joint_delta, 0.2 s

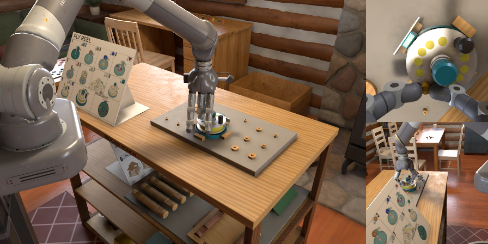R joints -60 54 -57 102 37 66 83, 580 181 74, 0 0 -100, -53 -85 0, 8, tips 0 -19 158, 30 114 166, 0 13 160, -30 114 166. Torso joints 812. Base. Camera 159 -704 629, 31 80 -51, 93 -38 -2

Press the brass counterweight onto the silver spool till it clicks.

R501502501497500501501492t500518489i500499500m500473480r500499500 B500500500
